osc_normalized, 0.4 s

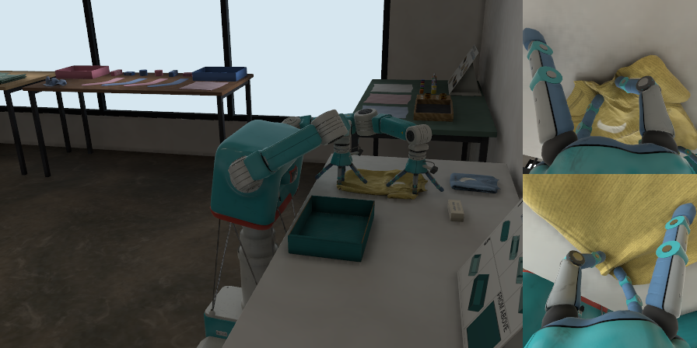R 323 98 13, 0 0 -100, 2 -100 0, 21, tips 0 -17 123, 92 0 112, 0 18 123, -96 0 108. L 601 82 13, 0 0 -100, 3 -100 0, 27, tips 0 19 123, 93 0 111, 0 -22 123, -97 0 108. Base. Camera 699 -1791 781, -33 88 -35, 94 34 -4

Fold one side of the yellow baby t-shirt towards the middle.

[-0.001, 0.023, 0.000, 0.000, 0.000, 0.000, 0.83, 0.000, 0.034, 0.004, 0.000, 0.000, 0.000, 0.000, -0.028, 0.004, 0.000, 0.000, 0.000, 0.004, -0.002, -0.004, 0.000, 0.000, 0.000, 0.77, 0.000, -0.044, -0.001, 0.000, 0.000, 0.000, 0.000, 0.032, -0.003, 0.000, 0.000, 0.000, 0.000, 0.000, 0.000]
